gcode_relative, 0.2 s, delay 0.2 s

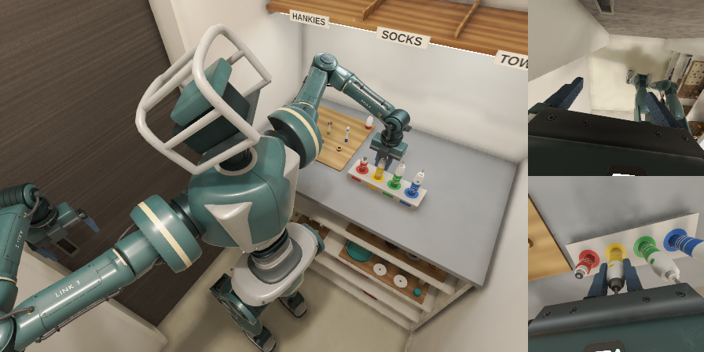R -106 -533 106, 0 0 -100, -99 -11 0, 26. L 311 402 251, 0 0 -100, 0 -100 0, 110. Base. Camera -374 241 943, 51 -40 -76, -69 -72 -9

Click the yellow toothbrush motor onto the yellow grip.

T1 G91 G1 X-0.1 Y0.2 Z-0.9 A0.0 B0.0 C0.0 S44.3
